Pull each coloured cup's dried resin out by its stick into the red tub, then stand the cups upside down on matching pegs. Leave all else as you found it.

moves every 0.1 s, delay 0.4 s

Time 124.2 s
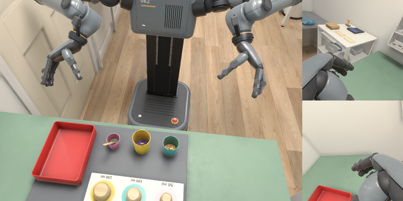C553 R432641378513554417402518497096t517487622i529606624m506607625r482607621e391615482 L575636370453566441419493558096t517513622i529394623m506393625r482393621e645609468

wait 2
Rr501490501
Rr504458495
Rr505437468
Rr504448448
Rr501476454
hold
Rr500500492
hold
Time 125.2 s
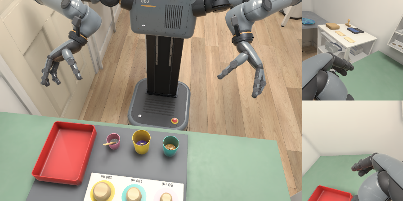C553 R432641378513554417402518497096t517487622i529606624m506607625r486564614e391615482 L575636370453566441419493558096t517513622i529394623m506393625r482393621e645609468

hold
R503501499500500498500
R507503499500499494500e500502499
R512505498500498490500e500501499
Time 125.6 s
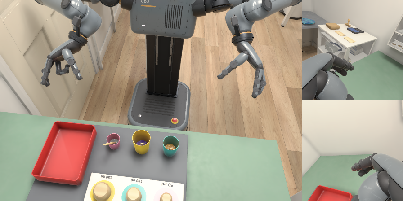C553 R432641378513554417402518497096t517487622i529606624m506607625r487540568e391615482 L575636370453566441419493558096t517513622i529394623m506393625r482393621e645609468

R516507497501497486500e500503498
R521507496501497482500e500505496
R526506496501497477500e500507495
R532505496501497473500e499508494
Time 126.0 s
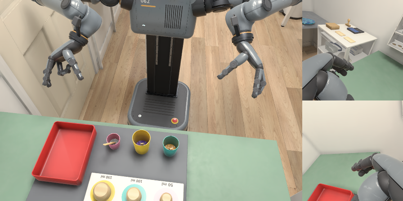C553 R433641378514554417402520496096t517487622i529606623m506607625r487540567e391616481 L575636370453566441419493558096t517513622i529394623m506393625r482393621e645609468

R537502496501497469500e500509494
R540497496502498464500e500511494
R543491496503499460500e502510491
R545484496504500457500e501510491
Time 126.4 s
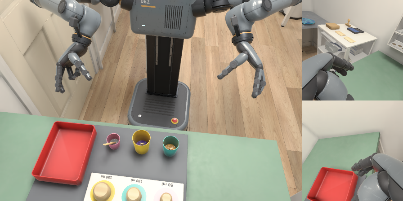C553 R443644377532548419412547493096t517487622i529606623m506607625r487540567e391618480 L575636370453566441419493558096t517513622i529394623m506393625r482393621e645609468

R544477496506501453500e502512490
R541469494508503449500e502513490
R536461491511504447500e502514488
R529454489514505444500e503514487
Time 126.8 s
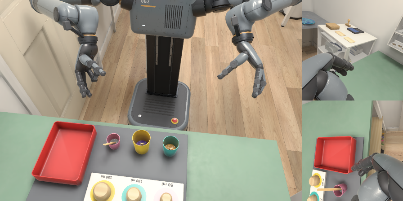C553 R461642375554528421447584494096t517487622i529606623m506607625r487540567e391623476 L575636370453566441419493558096t517513622i529394623m506393625r482393621e645609468

R520450485517506442500e504515486
R510447480519507441500e505515485
R499448474522508440500e507515482
R489452468525508439500e508516481
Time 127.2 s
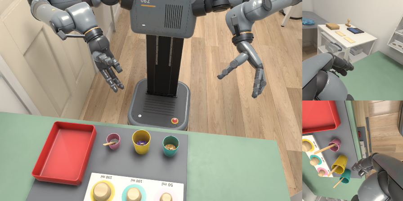C553 R478628373558496419517598508096t517487622i529606623m506607625r487540567e392628471 L575636370453566441419493558096t517513622i529394623m506393625r482393621e645608468

R479459462528508439500e509515480
R472467457530508439500e511514478
R468478453532507440500e511512478
R467489450533507442500
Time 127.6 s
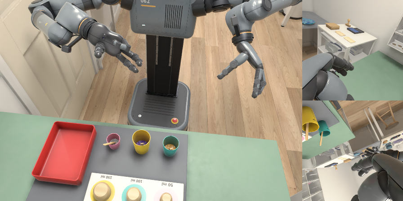C553 R483606364536480409586545524096t517487622i529606623m506607625r487540567e394633464 L575636370453566441419493558096t517513622i529394623m506393625r482393621e645609468

R469500449534507444500
R473510450535508445500
R479520452536507448500e516503474
R487527456536507452500e517502474
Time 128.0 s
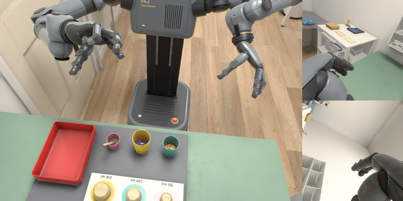C553 R471592345516504401587451512096t517487622i529606623m506607625r487540567e398637455 L575636370453566441418493558096t517513622i529394623m506393625r482393621e645609468

R495533462536507455500e517500475
R503538468536507458500e516497477
R511540475536507463500e516494478
R517540483535507467500e516493479
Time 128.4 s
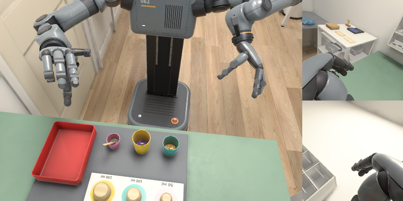C553 R460597324524541412525410465096t517487622i529606623m506607625r487540567e404638444 L575636370453566441418493558096t517513622i529394623m506393625r482393621e645609468

R522538490534506471500e516493480
R526536495533505475500e515491482
R527533500530505479500e514491484
R527529505528504483500e514492485
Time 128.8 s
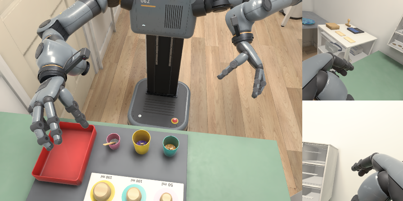C553 R461611312547559434475437427096t517487622i529606623m506607625r487540567e411636434 L575636370453566441418493558096t517513622i529394623m506393625r482393621e645608468

R526525509526503486500e512492488
R524520510523503489500e511492489
R521516510520503491500e510494491
R518513510517502494500e509494492
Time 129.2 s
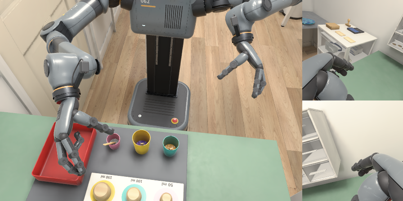C553 R473629309570561463452501412096t517487622i529606623m506607625r487540567e417633427 L575636369453566441418493558096t517513622i529394623m506393625r482393621e645608468

R514510509513501496500e506493494
R510507507510500497500
R506504504506500498500
R503502502503500499500
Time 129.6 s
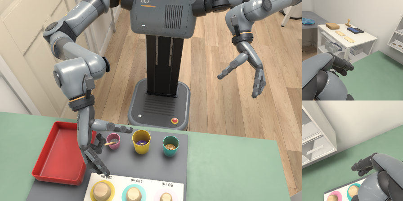C553 R484639314579558480452539422096t517487622i529606623m506607625r487540567e422631422 L575636370453566441419493558096t517513622i529394623m506393625r482393621e645609468

hold
hold
hold
R491503506t500505502i499495501m500494500 L499501500502499510500t500495501i499505501m500506500r501506500e501513503
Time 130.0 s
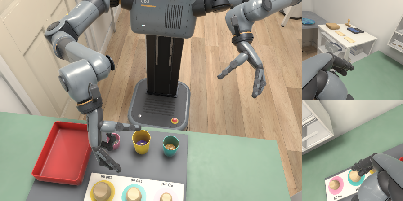C553 R489642317582556488453553429096t517487622i529606623m506607625r487540567e424629420 L575636370453566441419493558096t517513622i529394623m506393625r482393621e645608468

R480508513t500511502i499489501m500489500 L497503500504497521500t500489502i499511501m500511500r501511500
R466514519t500511502i499489501m500488500 L491506501508496534500i499511501m500512500r501512500
R456517523499500499500t500511500i499488500m500488500 L485509502512495544500t500488500i499511500m500512500r501512500
R454519521t500510500i499488500m500488500 L479511501515495549500t500494500i500502500m500501500r500505500
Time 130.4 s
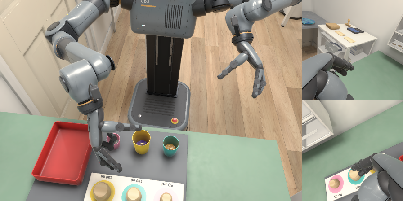C553 R489642318582556489454554430096t517487622i529606624m506607625r487540567e424629420 L574636370452565441419492557096t517513622i529394624m506393625r482393621e645608468

R460516516t500509500i499489500m500488500 L475513500517495549500t500481500i499509501m500504500r500504500
R477509508t500511500i499489500m500488500e488500514 L472514500520496548500t500499500i500502500m500503500e500512499
Rt500511500i499489500m500488500 L468515500522496547500t500489500i500506500
R500500500t500510500i499490500m500490500 L464515500526495546500t500506499i500499499r500501500
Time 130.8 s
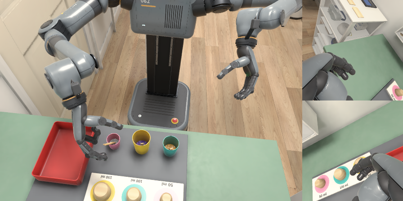C553 R474649326582555488453554430074t517501624i528591625m506592625r487540567e414633429 L569639370427539445433443548074t517499624i528409625m506408625r483408621e646617472

Rt500509500i499495500m500495500 L460515500529495544500
Rt500502499i500498499 L456516500532495541500
Rt501515497i499491498m500491498r500501498 L453516499534495539500t500503500i500499500
Rt500502500i500499500m500499500r500501500 L452515499536494536500
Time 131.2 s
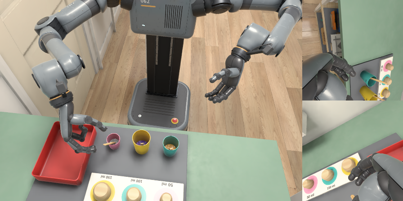C553 R465652329583555488454554429050t517512624i526578625m506579625r487540567e408635437 L557642370416503445480405525063t517491624i527413625m506410625r484410621e646623471

Rt500510499i500496500m500495499r500500499 L450514499538493534500
Rt499496501i500504501m500504501r500500501 L447514498541493531500
L445513497542493527500
Rm500503501 L446513495541493520500
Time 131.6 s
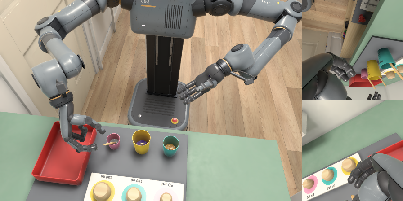C553 R465652329582555488454554430028t517524623i526569624m506569624r487540566e408635436 L537649368430480432547415477068t517495623i527411625m506411625r484411621e645631458

Rm500501500 L447513494539492514500
L452511493533492508500
L457510492527493503500e468472447
L461510491524493499500e465473454
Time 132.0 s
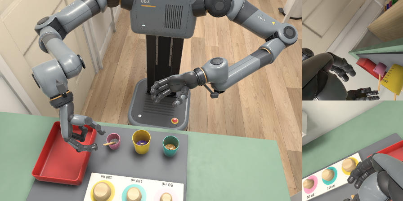C553 R465652329582555488454554430032t517523623i526571625m506572625r487540566e408635436 L515656365445497417580468448068t517496623i527411625m506411625r484411621e637645440

L457513488522491494500e455468452
L452515484521488490500
L461514485516489489500
L477509490508493492500
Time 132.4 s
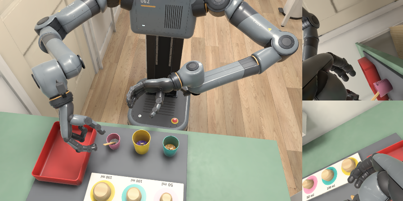C553 R465652329582555488454554430034t516522623i526572625m506572624r487541567e408635436 L495662361453530417587501452068t517496623i527411625m506411625r484411621e624637416

L491503496503497496500
L499500499
hold
hold
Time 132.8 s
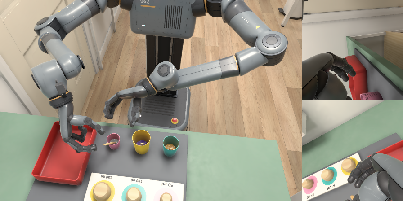C553 R465652329583555488454554430034t516522623i526572625m506572624r487541567e408635436 L479668355471556422594502466068t517496623i527411625m506411625r484411621e603623397

L498503495t500498500i500502500m500501500r500501500
L498506490t500494500i499505500m500505500r500505500
L496510484
L495513479t500495500i500505500m500505500r500505500
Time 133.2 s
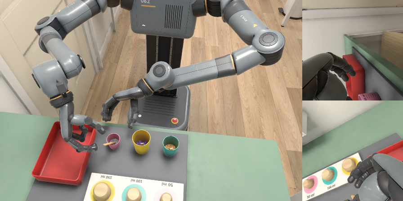C553 R465652329582555488454554430034t516522623i526572625m506572624r487541567e408635436 L478669355473557422595500468068t517496623i527411625m506411625r484411621e599621395

L494515478t500495500i500505500m500505500r500505500
L494515479500499500500i500505500m500505500r500505500
L495511485t500496500i500505500m500505500r500505500
L497506491t500496500i500505500m500505500r500505500
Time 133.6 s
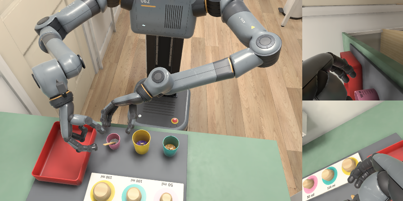C553 R465652329582555488454554430034t516522623i526572625m506572624r487541567e408635436 L477672349473557422595500468059t517491624i527416625m506415625r484415621e597622394

L499502496t500496500i500505500m500505500r500505500
Lt500496500i500505500m500505500r500505500
L500498500t500496500i500505500m500505500r500505500
L500495500501500501500t500496500i500505500m500505500r500505500
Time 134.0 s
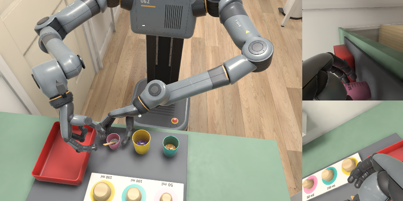C553 R465652329582555488454554430034t516522623i526572625m506572624r487541567e408635436 L474677342474558422595500468050t517486624i526421625m506420625r484420621e592627393

L500489500503500505500t500501500i500505500m500500499r500505500
R501500500 L500483500505499511500t500493499i500503499m500502499r500505500
L500484500508499517500t502476495i499511497m500507498
L501487500510499521500t504461487i499518494m500511497
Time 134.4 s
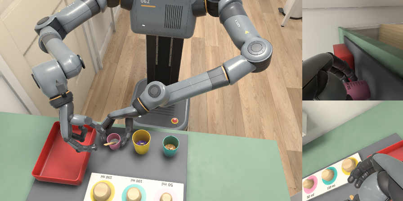C553 R465652329583555488454554430034t516522623i526572625m506572624r487541567e408635436 L474678341474557422595500468039t517482624i526428625m506426625r485427621e592627393

L501491499510500520500t504459485i498522493m500513496
R500500500500499501500 L502494498509500517500i498524492m500516495r500503500
L501497499505500511500r500504500
L500499500502500505500i498524492
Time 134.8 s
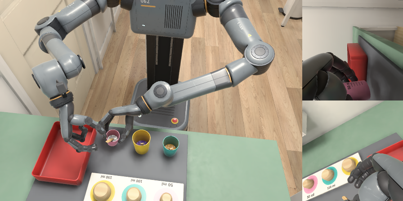C553 R465652329583555488454554430034t516522623i526572625m506572624r487541567e408635436 L474672341463559428593521470035t517480623i526429624m506427624r486432621e596633395

Lt506462485r500503499
L500499500500500501500
L500500500
hold
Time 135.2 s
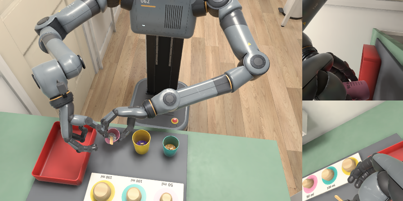C553 R466652329582556489454553429034t516522623i526572625m506572624r487541567e408635436 L474670341452557434587542474033t516478623i526430624m506427625r486433622e598647401

R501500501t500503500i500497500m500497500
R505502501500500499500t500505500i500495500m500495500
R509504500
R515508500499499499500t500504500i500495500m500495500
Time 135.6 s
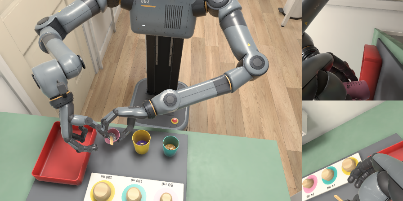C553 R466652329582556489454553429034t516522623i526572625m506572624r487541567e408635436 L474669341451557434586544474033t516478623i526430624m506427625r486434621e598649402

R519510499t500504500i500495500m500495500
R518510499i500495500m500495500
R513507499t500504500i499495500m500495500
R507504500499500499500t500504500i499495500m500495500
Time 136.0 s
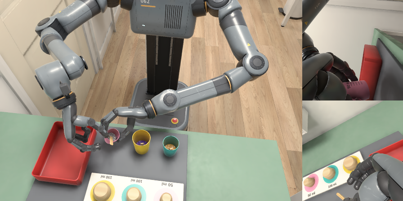C553 R468653329583555489455554429025t517526623i525567625m506568624r487541567e409635436 L474669341451557434586544474033t516478623i526430624m506427625r486434621e598649402

Rt500504500i499495500m500495500
R499500500500500500500t500504500i499494500m500495500
Rt500504500i499494500m500495500
Rt500504500i499494500m500495500
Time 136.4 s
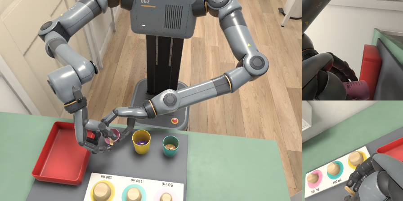C553 R475657329583555489455553428014t517531623i525561625m506561625r487541567e411638434 L474670341451557434586544474033t516478623i526430624m506427625r486434621e598649402

Rt500504500m500495500
R501499500t500505500
Rt501507498i500494498m500496498
R502497500t503522491i499487495m500490494r500500498 Lt506461485r500501500
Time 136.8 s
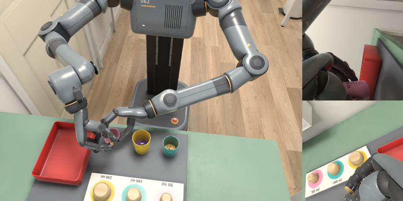C553 R475657328583554489456553428003t517535624i524555625m506555625r487541567e411638434 L474669341451557434586544474033t516478623i526430624m506427625r486434621e598649402

R502495499t505535481i498480490m500483489r500500497
R502494499t506538478i498478489m500481488
R503492499t507538478i498477488m500480487r500500497
R506485497r500500497
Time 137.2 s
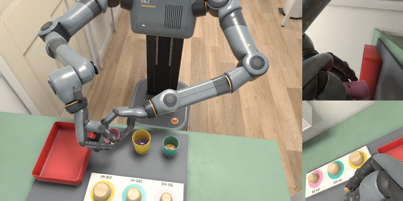C553 R475657328583554489456553428000t517538624i524552625m506553625r487541567e411638434 L474669341451557434586544474033t517478623i526430624m506427625r486434621e598649402

R509478496
R511471494t509537478i498477489r500500497
R510475496
R506485498 Lt506461484m500517494r500506498
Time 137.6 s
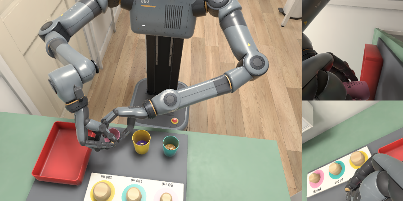C553 R476655328583555489455554428000t515540623i524551625m506553625r487541563e411638434 L474669340451556433586544474033t516478623i526430624m506427625r486434621e598649402

R502495499t508537479i498476488r500501497
hold
Lr500502500
R498500500
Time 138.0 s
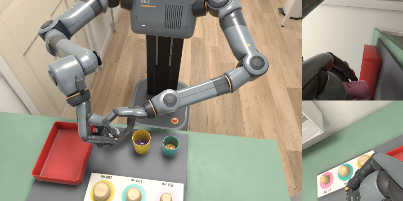C553 R480645326583554489456553428000t515540623i524551625m506552624r487541560e414634430 L474670341451557434586544474034t517478623i526430625m506427625r486434621e598649402

R490497497499500500500r500501499 L500500501499500498500
R478495493496500500500 L499501502498500495500t505460484r500500501
R463498486488500501500e489501512 L498503503495500490500
R450503479480501502500 L499505502493500486500r500499500
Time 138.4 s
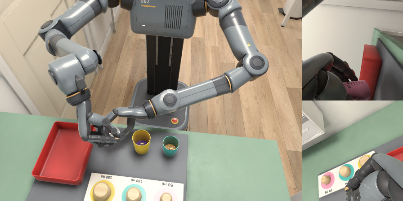C553 R480644326583554489456553428000t515540623i524551625m506552624r487542557e414633429 L474670341451557434586544474034t518479623i526430625m506427625r486437620e598649402

R445509476473502503500 L500508501492500483500r499497501
R448515476468503504500 L501512500492501483500
R452525476466505505500 L503514499493501485500r500499500
R459532479467506506500 L504515498495501487500
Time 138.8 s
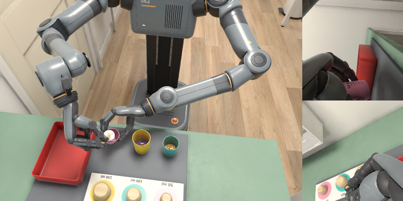C553 R469643321583553482455544422000t517540623i524552625m506551624r486543556e412633431 L473671342457558431590533472034t518479623i526430625m506427625r486437621e598644400

R472537486474505505500 L503512498497501492500
R485536493483504503500 L501507499499501497500r500502500
R494528497491502501500
R499518499 L500502501
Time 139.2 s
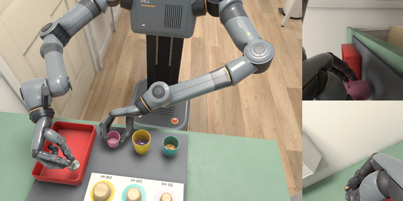C553 R447651310578544456450503414000t516540623i524552625m506551624r486543556e409643440 L474676341470559425595508468034t518479623i526429625m506427625r486437620e595630394

R499517500i498474487m500483489 Lt505460484r500499500
R498517499
Ri498475488m500482489
Lm500518493r500502500
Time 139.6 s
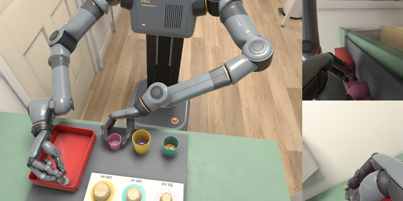C553 R441661306575535444447482417000t518540623i524553626m506551624r486543556e412653442 L475678341472559424595503467034t518479623i526430625m506427625r486437620e593627393

R498514500503501500500
R498506500504504498500
R498497500506507495500 Lr499500500
R496493500510512492500
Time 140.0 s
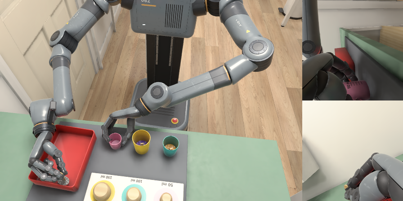C553 R442661306575534444447481418000t519541623i524553626m506551624r486543556e413654442 L475678341472559424595503467034t517479623i526430625m506427625r486436620e593627393

R492492501512518489500 L500501499
R489496502513522488500e528522496
R488501502512523487500 Lr500502500
R489506502511523488500
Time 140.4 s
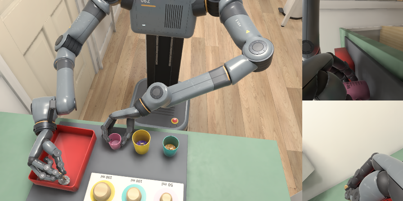C553 R441660306572534440440488421000t518541623i524553626m506551624r486543556e416659443 L475678341472559424595503467034t517479623i526430625m506427625r486437620e593627393

R491510501509523489500
R495510501507521490500 Lr500499500
R498510500506518492500
R500506500503511496500
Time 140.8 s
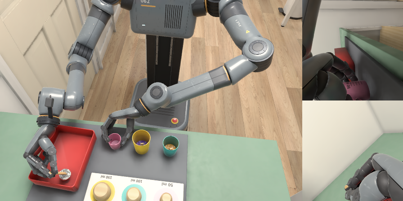C553 R435659307557535426418514444000t518541623i524553626m506551624r486543556e427668442 L475678341472559424594503467034t517479623i526430625m506427625r486437620e593627393

Lr500502500
hold
hold
R501502499t505529485i498481491m500485491 L500502499t504469490i499518495m500514495r499500500
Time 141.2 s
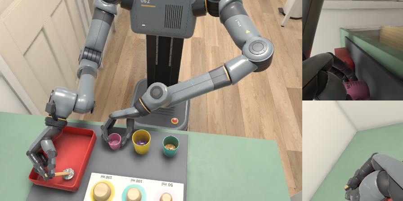C553 R432663307539537416409529470000t518541623i524553626m506551624r486543556e438672438 L475678341472559424594503467034t517479623i526430625m506427625r486436620e593627393

R501503499t501510497i499493498m500495498 Lt501489498i500506499m500505499
Rt500499500i500501500m500501500 L500503499t500501500i500499500m500499500
Ri500501500m500501500 Lt500501500i500499500m500499500r500498500
Rt499499500i500502500m500502500 Lt500501500i500498500m500498500r500497500
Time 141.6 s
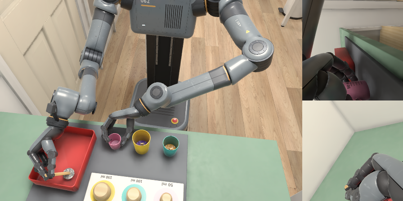C553 R432663307538537415409529472000t518541623i524553626m506551624r486543556e439672438 L475678341472559424594503467034t517479623i526430625m506427625r486437621e593627393

Rt499499499i501506501m500503500 Lt501501500i500498500m500498500r500496500
R500499501t499495500i501508500m500506500r500499502 L501501502t501506500i500495500m500495500r499492500
R499493502t499489500i501511498m500511500r500499505 L503497506t500510500i501488500m500490499r498481501
R497480506501499500500t499484500i502517498m500515500r500497506e492496500 L508489515t500513500i501485500m500483498r498479501
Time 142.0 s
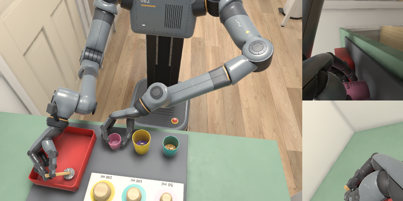C553 R432663307538537415409529472000t518538623i524554626m506552625r486543556e439672438 L475678341472559424594503467039t516481623i526428625m506425625r486436620e593627393

R497468511502498500500i501514499m500513500r500498506e488492498 L514481523t500514500i502484500m500482499r498475499
R503462514507491501500t500494500i501508500r500499505e483485494 L526477527499499499500t500511500i501490500m500490500r499486499
R513464514512483501500m500504500r500501504 L539479523t500506500m500499500r499494500
R531473512516476501500 L548486512499500499500i500499500m500503500r500501501
